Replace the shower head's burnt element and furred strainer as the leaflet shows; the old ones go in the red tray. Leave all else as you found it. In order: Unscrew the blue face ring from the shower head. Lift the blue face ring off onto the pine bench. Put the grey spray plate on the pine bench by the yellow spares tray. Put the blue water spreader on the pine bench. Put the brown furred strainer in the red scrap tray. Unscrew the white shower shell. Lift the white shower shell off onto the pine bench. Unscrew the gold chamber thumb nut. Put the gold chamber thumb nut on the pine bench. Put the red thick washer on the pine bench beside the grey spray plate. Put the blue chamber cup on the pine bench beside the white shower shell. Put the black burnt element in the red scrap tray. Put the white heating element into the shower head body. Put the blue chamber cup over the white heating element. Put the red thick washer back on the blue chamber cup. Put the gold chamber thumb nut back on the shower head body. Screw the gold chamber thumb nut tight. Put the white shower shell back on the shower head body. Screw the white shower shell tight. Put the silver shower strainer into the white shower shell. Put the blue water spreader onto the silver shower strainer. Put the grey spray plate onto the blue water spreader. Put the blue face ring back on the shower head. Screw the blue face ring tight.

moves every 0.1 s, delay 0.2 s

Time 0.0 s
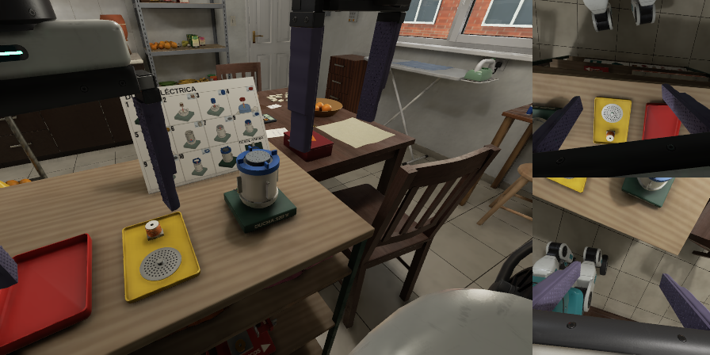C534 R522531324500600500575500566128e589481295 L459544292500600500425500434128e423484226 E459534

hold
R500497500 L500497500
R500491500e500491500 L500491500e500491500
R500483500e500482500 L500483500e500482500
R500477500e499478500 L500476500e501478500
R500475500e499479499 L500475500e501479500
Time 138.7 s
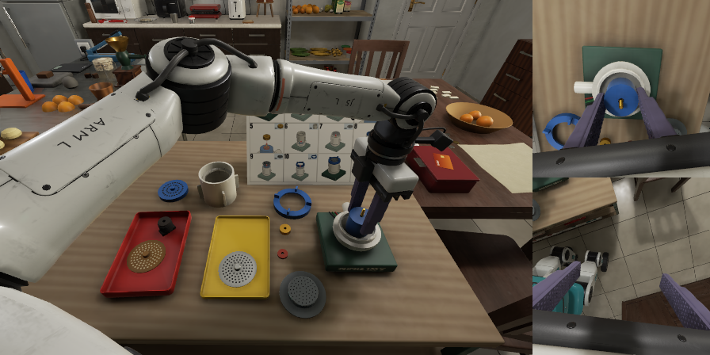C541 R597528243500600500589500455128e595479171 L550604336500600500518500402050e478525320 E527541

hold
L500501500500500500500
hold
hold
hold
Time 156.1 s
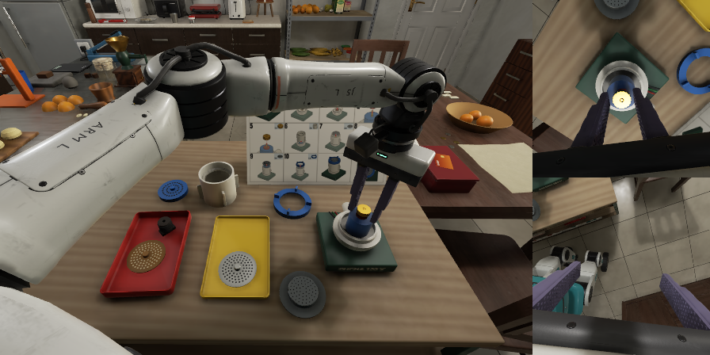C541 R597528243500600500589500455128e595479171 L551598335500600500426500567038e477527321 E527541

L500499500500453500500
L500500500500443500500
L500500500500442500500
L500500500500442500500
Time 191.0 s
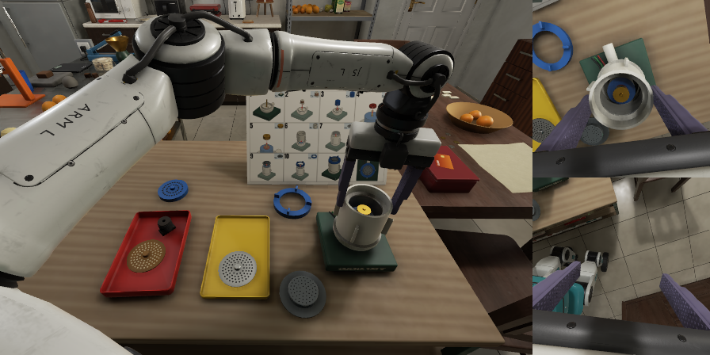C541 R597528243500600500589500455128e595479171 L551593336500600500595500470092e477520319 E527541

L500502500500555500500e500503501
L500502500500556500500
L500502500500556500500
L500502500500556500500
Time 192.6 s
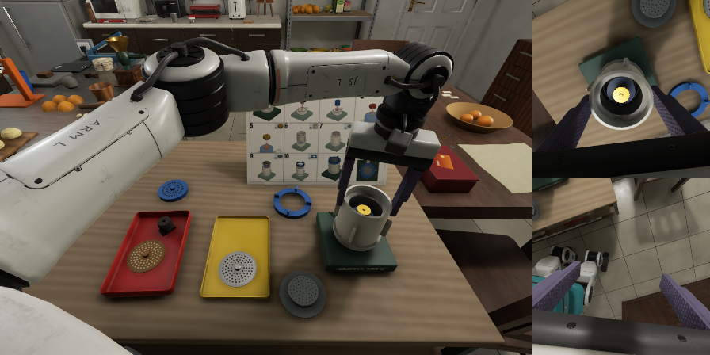C541 R597528243500600500589500455128e595479171 L551593336500600500404500529092e477527321 E527541

L500502500500500500514
hold
hold
hold
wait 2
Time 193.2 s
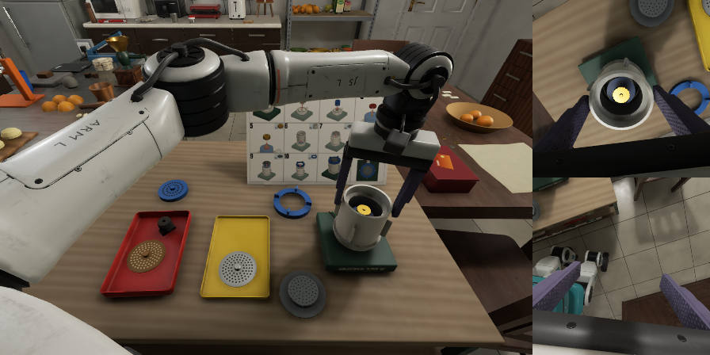C541 R597528243500600500589500455128e595479171 L551593336500600500405500530107e477527321 E527541

L499500500500496500500
L500500500500476500500e500494499
L500500500500455500500
L500499500500446500500
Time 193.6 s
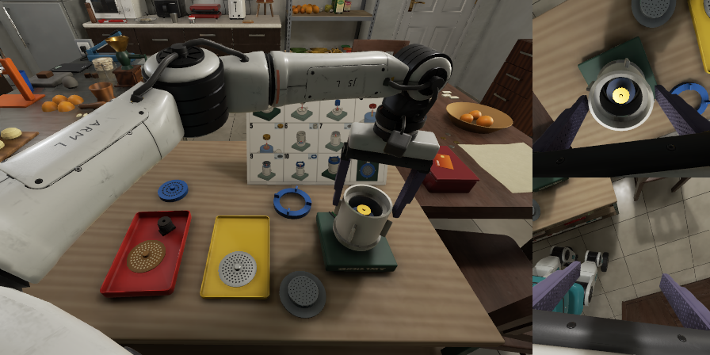C541 R597528243500600500589500455128e595479171 L550594336500600500403500523106e477527321 E527541

L500499500500445500500
L500500500500445500500
L500500500500444500500
L500500500500444500500
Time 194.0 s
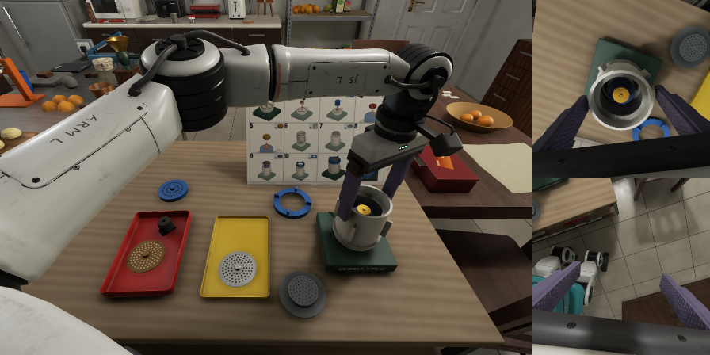C541 R597528243500600500589500455128e595479171 L551593336500600500416500446106e477525320 E527541

L500500500500445500500
L500500500500445500500
L500499500500444500500
L500499500500444500500
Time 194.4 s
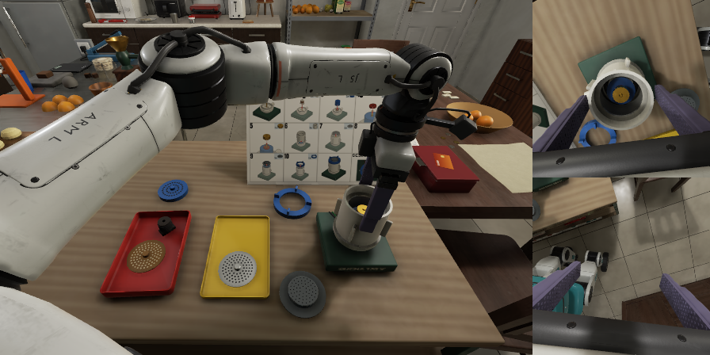C541 R597528243500600500589500455128e595479171 L550593336500600500485500401106e477523320 E527541

L500500500500445500500
L500500500501445500500
L500500500500445500500e501492498
L500500500500445500500
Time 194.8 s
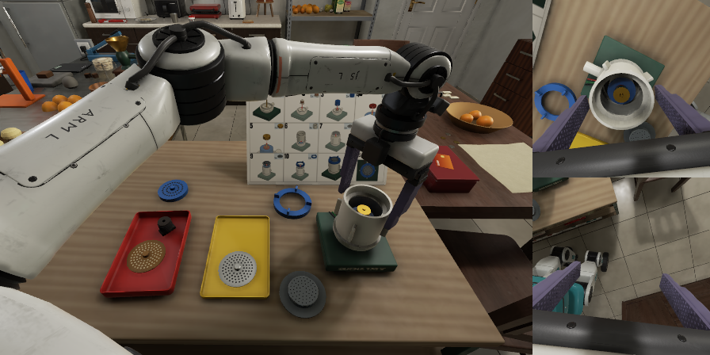C541 R597528243500600500589500455128e595479171 L550593336500600500564500423106e477522320 E527541

L500499500500444500500
L500500499500444500500
L500500500500445500500
L501500500500445500500
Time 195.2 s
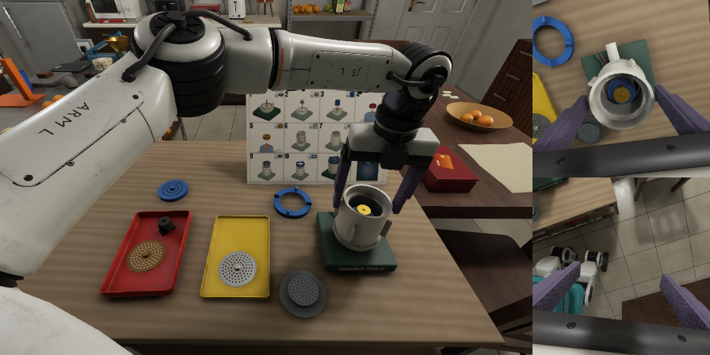C541 R597528243500600500589500455128e595479171 L550593336500600500600500497106e477519319 E527541

L500500500500448500500
L500499500500468500500
L500499500500489500500
L500500500
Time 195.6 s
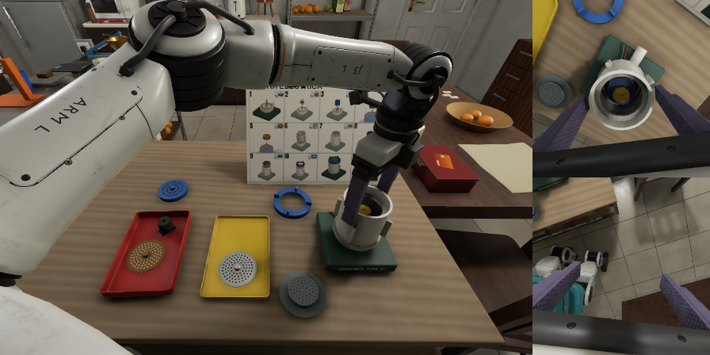C541 R597528243500600500589500455128e595479171 L550593336500600500573500568106e478517318 E527541

hold
L500500500500501500460
L500500500500500500460
L500500500500500500460
L500500500500500501460
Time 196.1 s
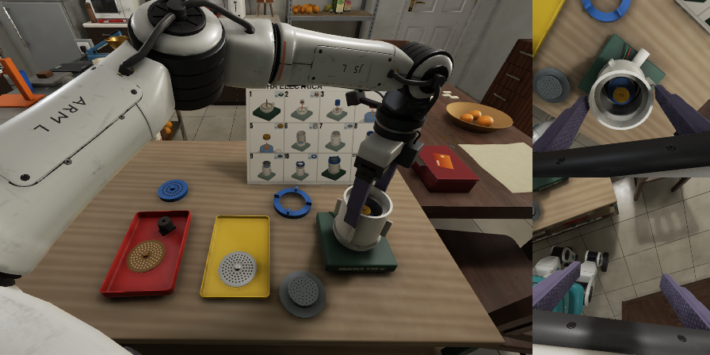C541 R597528243500600500589500455128e595479171 L551593336500600500571500570103e478517318 E527541

L500500500500504500490
L500501500500524500490
L500502500500544500490
L500502500500554500500
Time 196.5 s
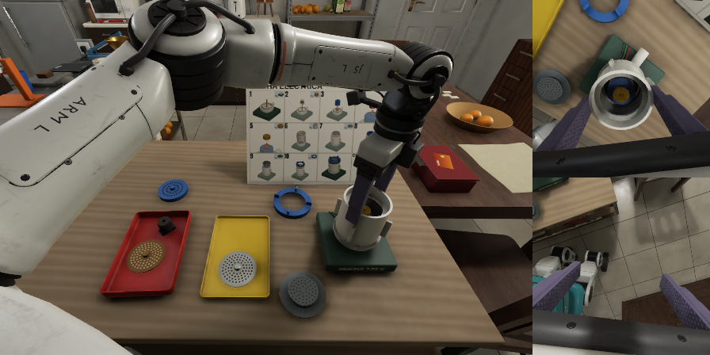C541 R597528243500600500589500455128e595479171 L551593336500600500576500565093e478517318 E527541

L500502500500556500500
L500502500500556500500
L500502500500555500500
L500502500500555500500
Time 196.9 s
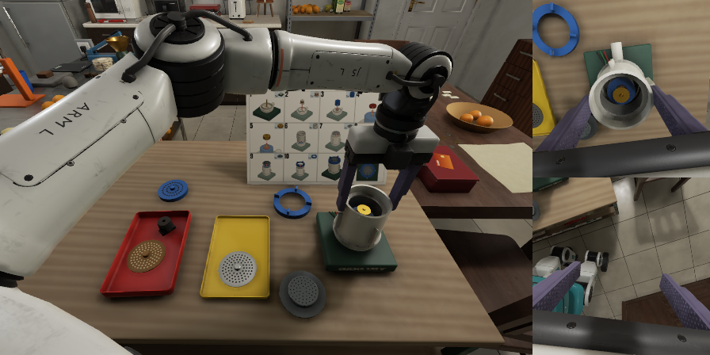C541 R597528243500600500589500455128e595479171 L551593336500600500600500491093e477519319 E527541

L500503500500556500500
L500503500500556500500
L500503500500556500500
L500502500500556500500e500501500
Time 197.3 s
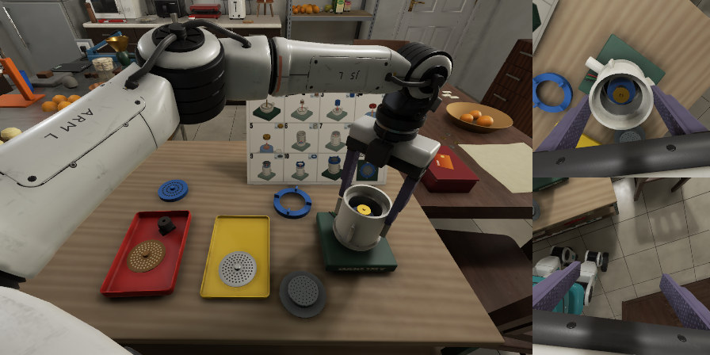C541 R597528243500600500589500455128e595479171 L551593336500600500560500420093e477522320 E527541

L500502500500556500500
L500503500500556500500
L500503500500555500500
L500503500500555500500
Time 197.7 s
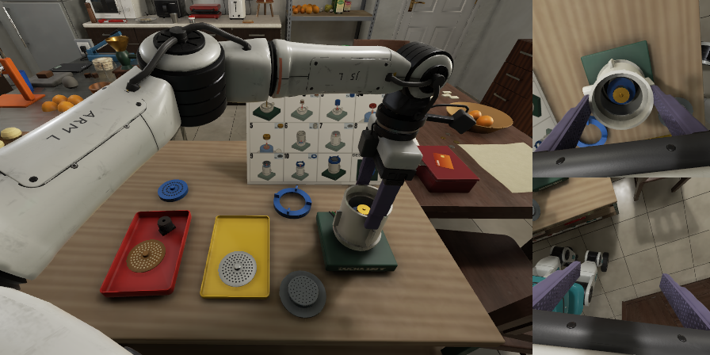C541 R597528243500600500589500455128e595479171 L551593336500600500479500402093e477523320 E527541

L500504500500556500500
L500504500500556500500
L500504500500556500500
L500504500500555500500
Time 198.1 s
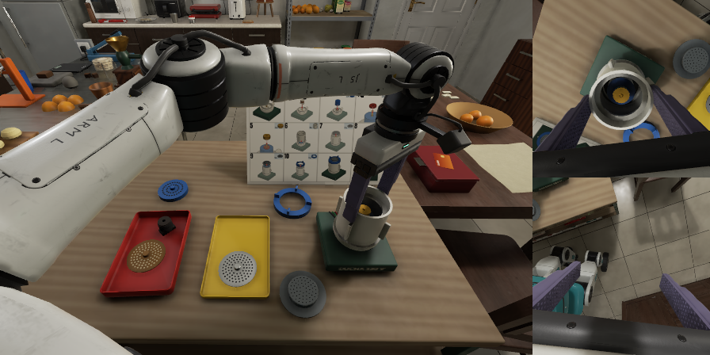C541 R597528243500600500589500455128e595479171 L551593336500600500413500450093e477525320 E527541

L500504500500552500500
L500504500500533500500
L500504500500513500500
L500504500500506500500
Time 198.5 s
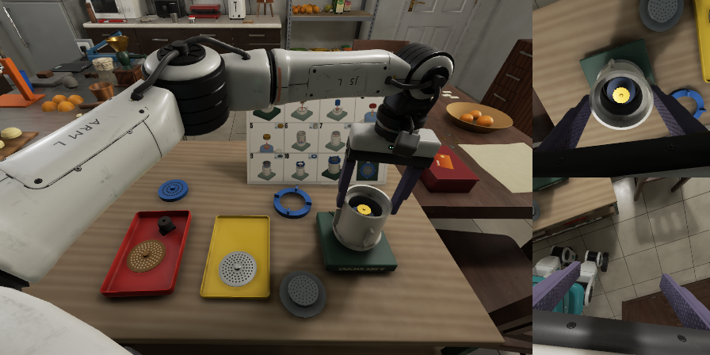C541 R597528243500600500589500455128e595479171 L551593336500600500403500523093e477526321 E527541

hold
hold
L500504500500505500514
hold
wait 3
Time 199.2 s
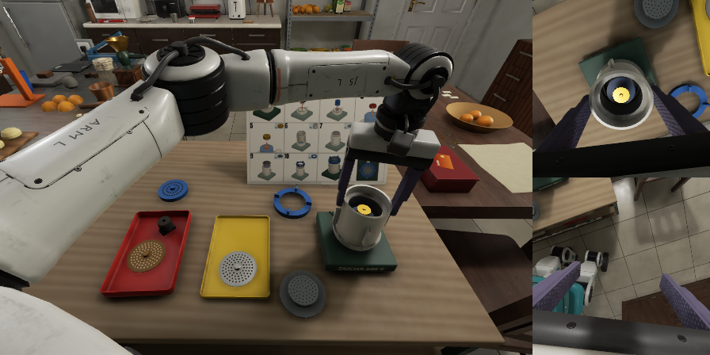C541 R597528243500600500589500455128e595479171 L551593336500600500403500525097e477526321 E527541

hold
L500498500
L500487500
L498476499
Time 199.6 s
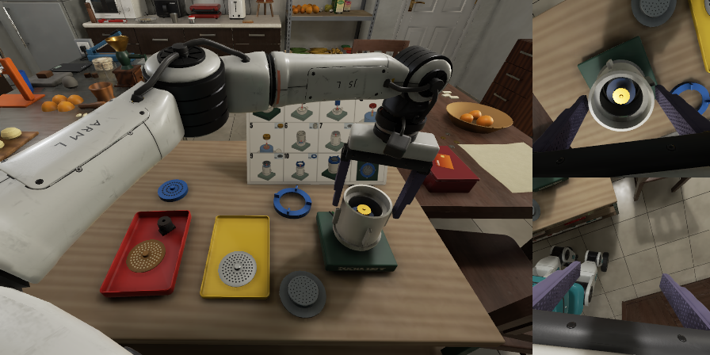C541 R597527243500600500589500455128e595479171 L551594336500600500404500529107e477527321 E527541

L486475496500496500500
L472481494500492500500
L457489491500488500500e455489514
L447496487499486500500e444491513
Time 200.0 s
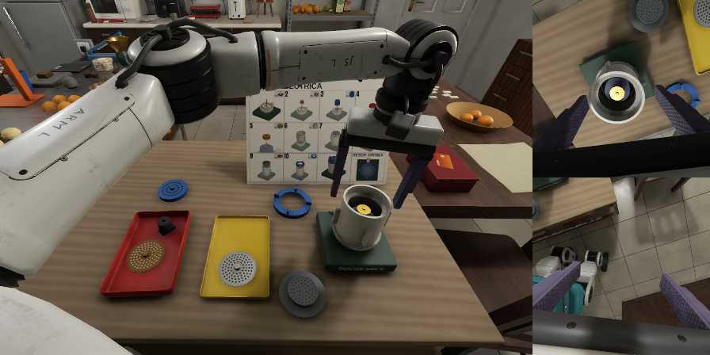C541 R597528243500600500589500455128e595479171 L546585335500600500403500525107e474523322 E527541

L442504486499485500500
L441511486499485501500
L444519486499485501500
L447527487499484501500
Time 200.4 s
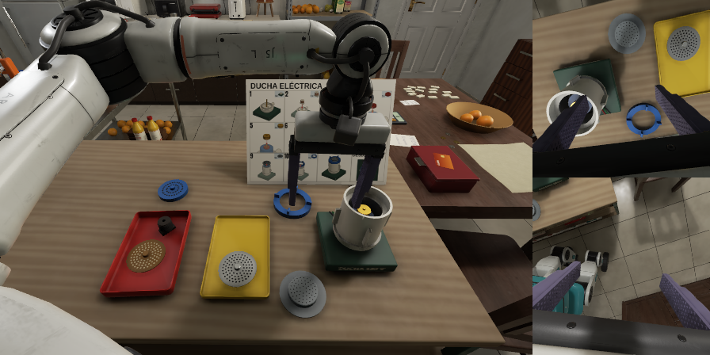C541 R597528243500600500589500455128e595479171 L524585329501600501400501504107e451519327 E527541

L449534487499484501500
L452537488499485501500
L455539489499485501500
L459539490499486501500e461514489
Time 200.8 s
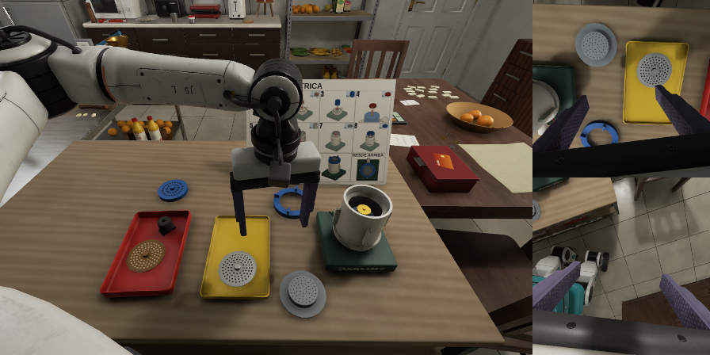C541 R597528243500600500589500455128e595479171 L501597324501600501402501481107e428524327 E527541

L468536492499488500500
L479530494500491500500
L490518497500495501500
hold
